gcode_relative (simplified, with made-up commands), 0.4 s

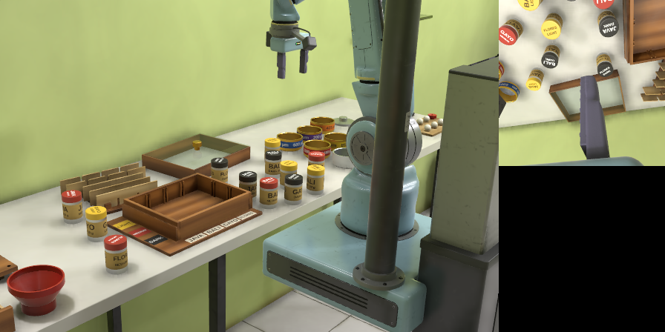R 419 -130 1086, 0 0 -100, 0 100 0, 72. Base. Camera -591 1125 1453, 62 -70 -35, -74 -67 1

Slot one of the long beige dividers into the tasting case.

G91 G1 X29.1 Y21.6 Z-20.8 A0.1 B-0.1 C-8.4 S32.0
